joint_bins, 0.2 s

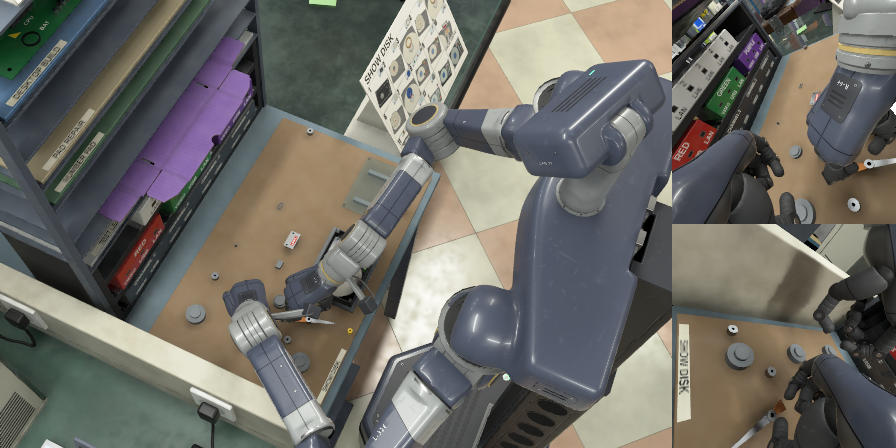R joints 7 49 -90 90 25 -61 43, 395 135 918, 0 0 -100, 69 72 0, 11, tips 17 29 107, 17 66 108, 6 43 75, -10 40 66, -22 39 60. L joints 68 71 -100 100 82 -49 -20, 468 198 984, -1 0 -100, -64 77 1, 10, tips 17 -29 106, 18 -65 107, 6 -43 74, -10 -40 66, -21 -39 60. Torso joints 692. Base. Camera 129 654 2359, 18 -45 -88, -91 -42 3

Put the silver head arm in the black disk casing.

129 123 126 126 121 130 132 30 128 128 128 128 128 128 128 128 128 128 128 128 128 128 128 128 128 128 128 128 128 128 26 128 128 128 128 128 128 128 128 128 128 128 128 128 128 128 128 128 128 128
